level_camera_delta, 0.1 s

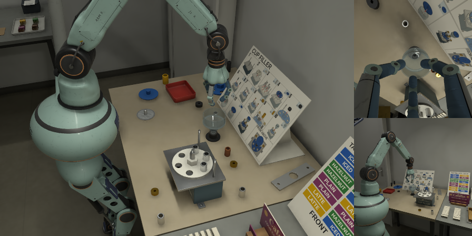R 133 756 1066, 2 100 0, 57 -1 -82, 35, tips 0 -25 146, 22 13 146, -22 13 146. Base. Camera 1727, -1 62 78, 100 2 0

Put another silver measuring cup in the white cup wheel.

R510516549501512501499t500500500i500500500m501500500 B500500500
